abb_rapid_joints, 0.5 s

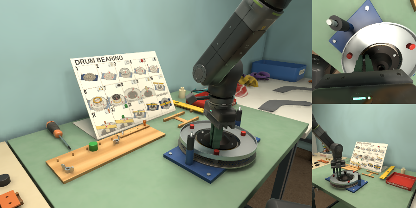R joints 38 30 112 1 38 115, 298 -269 902, 0 1 -100, 44 -90 0, 7. Torso joints 464. Base. Camera 320 348 1239, 24 -91 -34, -96 -27 2
MoveAbsJ [38.3,30.2,112.1,0.5,37.8,115.3], vmax, fine, tool0;
g_MoveTo 7.4;
Set_torso [464.4];
Set_base [0.0,0.0,0.0];

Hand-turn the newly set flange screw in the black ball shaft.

MoveAbsJ [38.2,30.3,112.2,0.0,37.7,114.6], vmax, fine, tool0;
g_MoveTo 22.4;
